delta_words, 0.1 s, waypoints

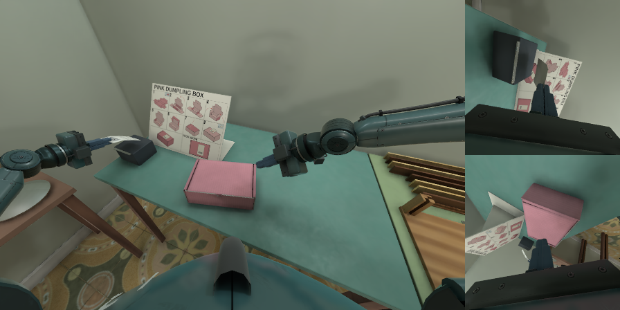R 87 336 329, -64 71 30, 16 50 -85, 0. L -471 352 467, 38 30 88, 10 -95 28, 0. Base. Head 0 42. Camera 510, 0 67 74, 100 0 0

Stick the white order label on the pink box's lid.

R right 1 down 1 tipaway 0 open 1 L right 73 up 1 near 16 tipnear 1 ccw 3 B500500500 E499500
